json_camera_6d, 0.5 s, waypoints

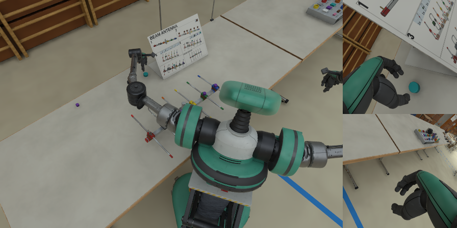R 811 -142 1226, 2 59 81, 32 -77 55, 27, tips 15 26 124, 24 68 125, 6 68 125, -10 40 66, -22 39 60. L -184 -320 1562, 2 60 80, -6 80 -59, 46, tips 15 -16 125, 24 -77 125, 6 -77 125, -10 -40 66, -21 -39 59. Base. Camera 1157, -2 -59 -81
{"right": {"position": [0.811, -0.142, 1.226], "rotation": [-0.947, -0.247, 0.205, 0.320, -0.768, 0.554], "gripper": 0.027, "thumb": [0.015, 0.026, 0.124], "index": [0.024, 0.068, 0.125], "middle": [0.006, 0.068, 0.125], "ring": [-0.010, 0.040, 0.066], "little": [-0.022, 0.039, 0.060]}, "left": {"position": [-0.184, -0.320, 1.562], "rotation": [0.998, 0.032, -0.054, -0.058, 0.802, -0.594], "gripper": 0.046, "thumb": [0.015, -0.016, 0.125], "index": [0.024, -0.077, 0.125], "middle": [0.006, -0.077, 0.125], "ring": [-0.010, -0.040, 0.066], "little": [-0.021, -0.039, 0.059]}, "base": [0.000, 0.000, 0.000]}

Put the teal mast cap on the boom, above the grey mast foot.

{"right": {"position": [0.809, -0.142, 1.223], "rotation": [-0.947, -0.245, 0.207, 0.320, -0.770, 0.552], "gripper": 0.027, "thumb": [0.015, 0.026, 0.124], "index": [0.024, 0.068, 0.125], "middle": [0.006, 0.068, 0.125], "ring": [-0.010, 0.040, 0.066], "little": [-0.021, 0.039, 0.059]}, "left": {"position": [-0.180, -0.290, 1.606], "rotation": [0.998, 0.030, -0.058, -0.058, 0.804, -0.592], "gripper": 0.046, "thumb": [0.015, -0.018, 0.125], "index": [0.024, -0.076, 0.125], "middle": [0.006, -0.076, 0.125], "ring": [-0.010, -0.040, 0.067], "little": [-0.021, -0.040, 0.059]}, "base": [-0.001, 0.001, 0.001]}
